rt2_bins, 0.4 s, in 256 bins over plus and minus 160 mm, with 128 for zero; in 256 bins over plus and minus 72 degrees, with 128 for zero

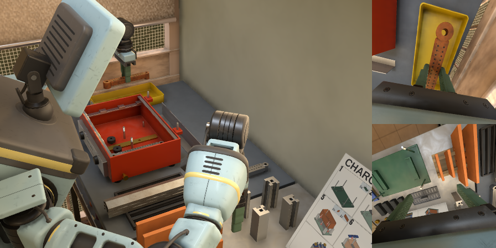R 477 -318 242, 0 0 -100, 0 100 0, 110. L 511 648 120, 0 0 -100, -13 99 0, 26. Base. Camera 107 -1007 943, 32 79 -53, 93 -37 0

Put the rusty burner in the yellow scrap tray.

0 128 128 128 128 128 128 0 129 128 108 128 128 128 255 128 128 128
